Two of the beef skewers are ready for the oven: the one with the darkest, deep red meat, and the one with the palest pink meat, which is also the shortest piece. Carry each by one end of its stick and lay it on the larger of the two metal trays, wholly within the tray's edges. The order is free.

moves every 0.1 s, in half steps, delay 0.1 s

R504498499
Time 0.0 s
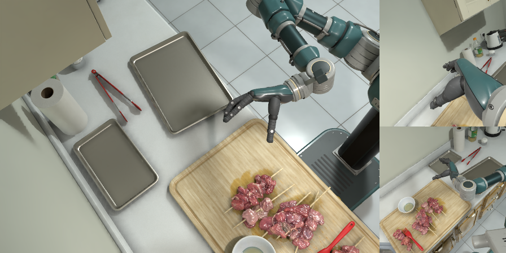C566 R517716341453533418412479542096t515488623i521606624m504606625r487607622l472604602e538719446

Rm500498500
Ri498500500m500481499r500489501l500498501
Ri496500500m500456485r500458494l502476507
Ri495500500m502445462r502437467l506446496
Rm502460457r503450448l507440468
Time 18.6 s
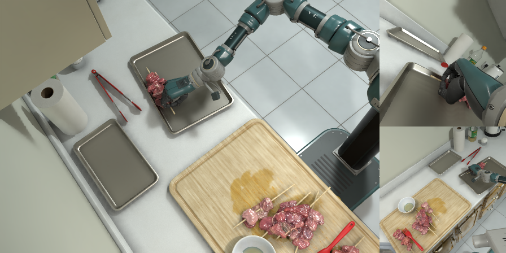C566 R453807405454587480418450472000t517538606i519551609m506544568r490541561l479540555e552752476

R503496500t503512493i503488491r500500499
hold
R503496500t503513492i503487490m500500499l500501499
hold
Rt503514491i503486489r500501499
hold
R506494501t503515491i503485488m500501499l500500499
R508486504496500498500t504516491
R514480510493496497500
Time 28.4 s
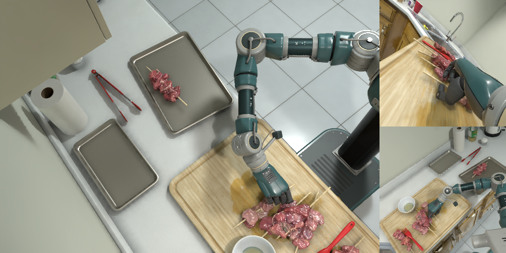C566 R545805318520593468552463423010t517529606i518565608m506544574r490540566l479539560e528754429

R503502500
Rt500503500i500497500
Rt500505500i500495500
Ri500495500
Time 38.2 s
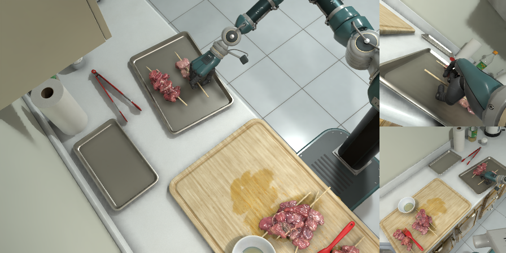C566 R481808426468590470429456445015t517526607i517568608m507543573r490541563l478540557e577744493

R536422502492494503500t499495500m500500501
R542414490491492504500r500499501
R541414478486490505500r500499501
R541420468484488504500
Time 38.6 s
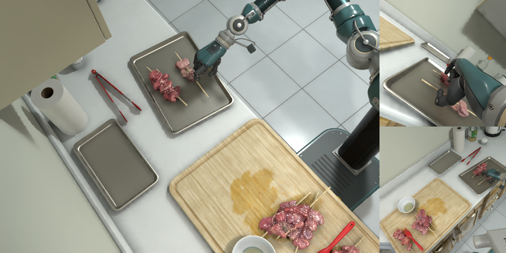C566 R488793426467588465432452445029t515517607i516578608m507543574r490541565l479539559e586739496

R537432466484488504500
R529452472488490504500
R518472480492494503500
R507488490
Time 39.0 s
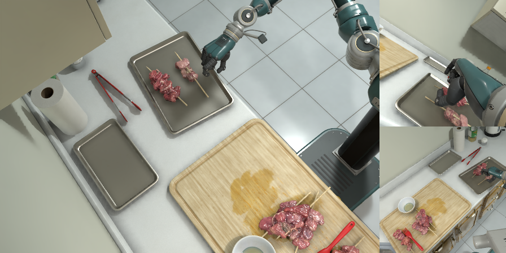C566 R495779419468582453438444445029t516517607i516578608m507543574r490540566l479539559e593739498

hold
R502498499
hold
hold
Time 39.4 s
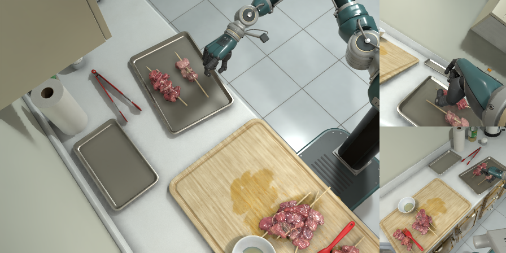C566 R496777418468581452439443445029t516517607i516578608m507543574r490540566l479539559e593740498

hold
hold
hold
hold
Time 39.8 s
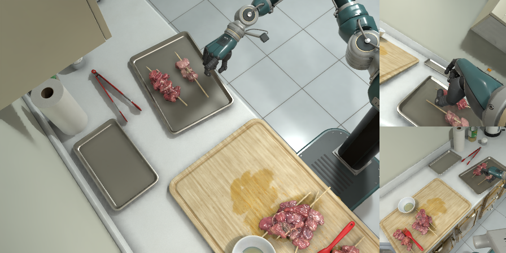C566 R496777419468581452439443445029t516517607i516578608m507543574r490540566l479539559e593740498

hold
hold
hold
hold
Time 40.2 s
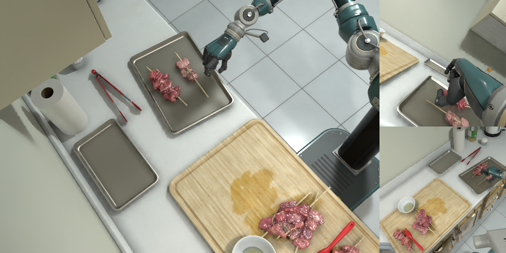C566 R496777419468581452439443445029t516517607i516578608m507543574r490540566l479539559e593740498

done
